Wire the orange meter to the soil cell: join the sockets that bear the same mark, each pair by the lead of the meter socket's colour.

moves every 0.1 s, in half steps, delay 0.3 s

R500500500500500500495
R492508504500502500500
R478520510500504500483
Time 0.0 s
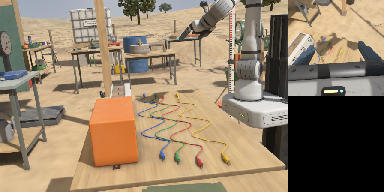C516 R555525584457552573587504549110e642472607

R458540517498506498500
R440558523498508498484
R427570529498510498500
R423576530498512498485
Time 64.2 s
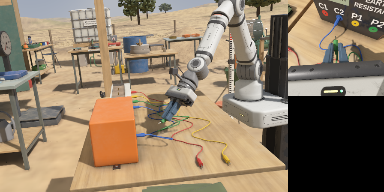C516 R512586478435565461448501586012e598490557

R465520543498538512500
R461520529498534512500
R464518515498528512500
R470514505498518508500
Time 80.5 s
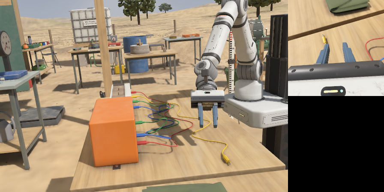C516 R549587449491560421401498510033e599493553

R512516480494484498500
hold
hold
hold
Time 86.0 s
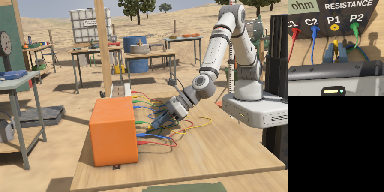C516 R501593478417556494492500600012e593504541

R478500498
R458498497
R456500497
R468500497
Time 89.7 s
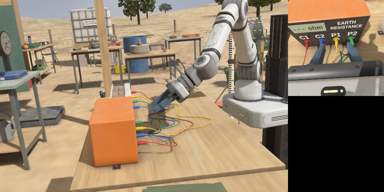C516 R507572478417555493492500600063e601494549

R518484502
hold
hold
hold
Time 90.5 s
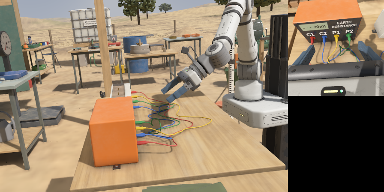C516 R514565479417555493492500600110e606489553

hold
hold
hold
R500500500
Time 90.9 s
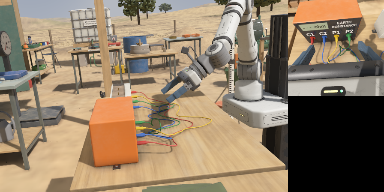C516 R514565479417555493492500600110e606489553

hold
hold
hold
hold
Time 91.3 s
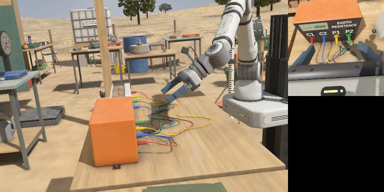C516 R514565479417555493492500600110e606489553

done
